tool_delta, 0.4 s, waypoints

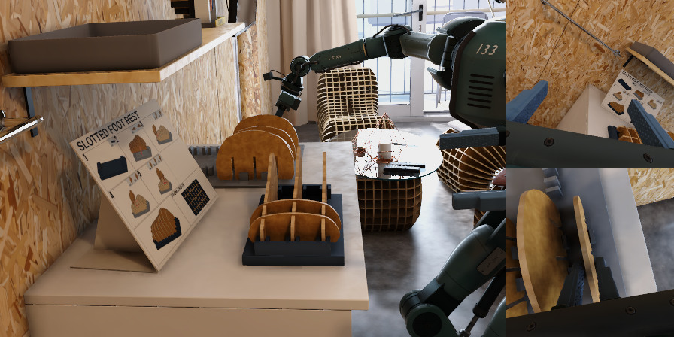R 42 458 1892, -45 89 6, 13 -1 99, 18. L 245 248 738, -98 7 16, 13 -35 93, 110. Base. Camera 546, -2 30 95, 100 5 0

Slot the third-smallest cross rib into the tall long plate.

R500500499500500500482 B500500500
